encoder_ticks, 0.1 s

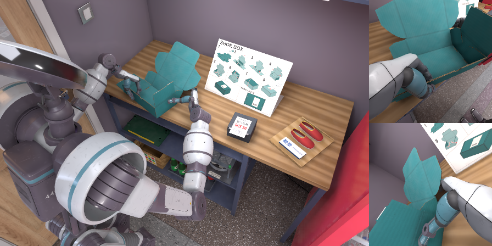R joints 38 13 -31 89 69 -36 43, 723 135 919, -8 98 -19, 99 5 -16, 119, tips 20 -25 142, 29 142 142, 6 149 138. L joints 29 30 8 101 59 -100 5, 583 353 891, -41 -37 -84, -91 27 32, 0, tips 24 -49 151, 29 -67 152, 6 -70 152. Torso joints 524. Base. Camera -82 -587 1953, 49 42 -77, 60 -80 -6
2476,2197,1696,3061,2834,1637,2535,119,20,-25,142,29,142,142,6,149,138,2372,2394,2136,3197,2714,907,2100,0,24,-49,151,29,-67,152,6,-70,152,524,0,0,2048

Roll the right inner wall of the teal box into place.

2476,2200,1695,3071,2830,1635,2537,119,21,-15,147,29,137,144,6,146,140,2370,2394,2132,3192,2712,907,2098,0,24,-70,142,29,-56,147,6,-66,151,523,0,0,2048
